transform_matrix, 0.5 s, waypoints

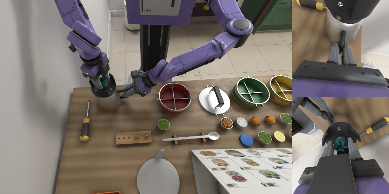R 531 -237 162, 0 0 -100, 94 -35 0, 42. L 522 -151 61, 9 -76 -65, -99 -12 0, 14. Base. Camera 895 -59 674, -50 0 -87, -2 100 1
right matrix: 0.353 0.936 -0.003 0.531 0.936 -0.353 0.005 -0.237 0.003 -0.004 -1.000 0.162; gripper: 0.042
left matrix: 0.076 -0.993 0.091 0.522 -0.641 -0.119 -0.759 -0.151 0.764 -0.001 -0.645 0.061; gripper: 0.014
base: 0.000 0.000 0.000

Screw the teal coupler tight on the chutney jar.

right matrix: 0.987 -0.159 0.005 0.532 -0.159 -0.987 0.004 -0.237 0.004 -0.005 -1.000 0.162; gripper: 0.000
left matrix: 0.078 -0.993 0.091 0.522 -0.639 -0.119 -0.760 -0.151 0.766 0.001 -0.643 0.061; gripper: 0.001
